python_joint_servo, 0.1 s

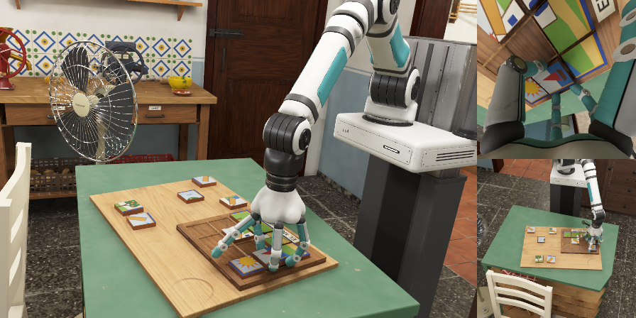R joints -27 47 87 0 46 -70, 596 275 43, -1 0 -100, -13 99 0, 55, tips 0 -38 147, 112 -36 129, 20 27 147, -21 27 147, -112 -36 129. Torso joints 699. Base. Camera 1036 915 500, -45 -83 -32, -89 45 8
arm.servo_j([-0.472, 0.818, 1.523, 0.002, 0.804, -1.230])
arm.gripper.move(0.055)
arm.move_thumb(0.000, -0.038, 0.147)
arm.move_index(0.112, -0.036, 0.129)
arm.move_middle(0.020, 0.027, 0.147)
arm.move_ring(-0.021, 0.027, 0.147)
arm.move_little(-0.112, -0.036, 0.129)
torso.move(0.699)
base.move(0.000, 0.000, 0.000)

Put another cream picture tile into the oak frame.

arm.servo_j([-0.471, 0.821, 1.522, 0.002, 0.800, -1.231])
arm.gripper.move(0.040)
arm.move_thumb(0.000, -0.027, 0.144)
arm.move_index(0.112, -0.037, 0.129)
arm.move_middle(0.019, 0.020, 0.145)
arm.move_ring(-0.019, 0.020, 0.144)
arm.move_little(-0.112, -0.037, 0.129)
